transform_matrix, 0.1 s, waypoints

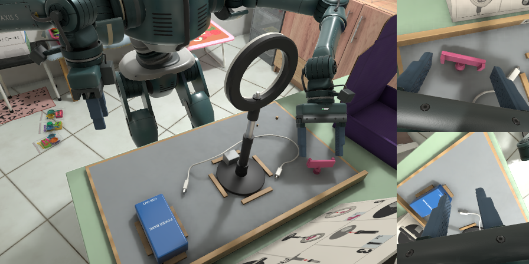R 397 -320 208, 13 -2 -99, -93 34 -13, 37. L 606 151 71, 62 -30 -73, -43 -90 0, 83. Base. Camera 878 -368 598, -62 36 -69, 48 88 3
right matrix: -0.339 -0.931 0.134 0.397 -0.940 0.340 -0.015 -0.320 -0.031 -0.131 -0.991 0.208; gripper: 0.037
left matrix: 0.657 -0.435 0.616 0.606 -0.319 -0.901 -0.295 0.151 0.683 -0.003 -0.730 0.071; gripper: 0.083
base: 0.000 0.000 0.000

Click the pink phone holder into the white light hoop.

right matrix: -0.335 -0.933 0.129 0.397 -0.942 0.336 -0.014 -0.320 -0.030 -0.126 -0.992 0.208
left matrix: 0.659 -0.434 0.614 0.616 -0.319 -0.901 -0.294 0.147 0.681 -0.002 -0.732 0.055
base: 0.000 0.000 -0.001
